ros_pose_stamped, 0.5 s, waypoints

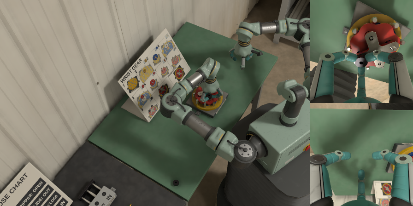R 500 -200 125, 0 0 -100, 14 99 0, 56, tips 0 -35 137, 31 18 137, -31 18 137. L 450 59 86, -1 2 -100, 96 -28 -1, 21, tips 0 18 131, 16 -10 131, -16 -9 130. Base. Camera -390 770 1676, 51 -24 -82, -56 -82 -11
right_pose: {position: {x: 0.5003, y: -0.2005, z: 0.1250}, orientation: {x: -0.068, y: -0.998, z: -0.002, w: 0.000}}
right_gripper: {position: 0.0555}
right_thumb: {thumb_x: 0.0000, thumb_y: -0.0355, thumb_z: 0.1374}
right_index: {index_x: 0.0314, index_y: 0.0181, index_z: 0.1369}
right_middle: {middle_x: -0.0308, middle_y: 0.0178, middle_z: 0.1373}
left_pose: {position: {x: 0.4499, y: 0.0591, z: 0.0864}, orientation: {x: -0.799, y: -0.601, z: -0.004, w: 0.011}}
left_gripper: {position: 0.0210}
left_thumb: {thumb_x: 0.0000, thumb_y: 0.0182, thumb_z: 0.1306}
left_index: {index_x: 0.0156, index_y: -0.0099, index_z: 0.1308}
left_middle: {middle_x: -0.0165, middle_y: -0.0090, middle_z: 0.1304}
base: {forward: 0.0000, left: 0.0000, turn_left: 0.000}

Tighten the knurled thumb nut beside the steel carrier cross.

right_pose: {position: {x: 0.5001, y: -0.2006, z: 0.1249}, orientation: {x: -0.068, y: -0.998, z: -0.002, w: 0.000}}
right_gripper: {position: 0.0551}
right_thumb: {thumb_x: 0.0000, thumb_y: -0.0355, thumb_z: 0.1373}
right_index: {index_x: 0.0315, index_y: 0.0182, index_z: 0.1368}
right_middle: {middle_x: -0.0309, middle_y: 0.0179, middle_z: 0.1374}
left_pose: {position: {x: 0.4498, y: 0.0589, z: 0.0881}, orientation: {x: -1.000, y: -0.003, z: 0.004, w: 0.010}}
left_gripper: {position: 0.0063}
left_thumb: {thumb_x: 0.0000, thumb_y: 0.0069, thumb_z: 0.1231}
left_index: {index_x: -0.0007, index_y: 0.0002, index_z: 0.1179}
left_middle: {middle_x: -0.0003, middle_y: 0.0000, middle_z: 0.1178}
base: {forward: 0.0001, left: -0.0001, turn_left: 0.000}
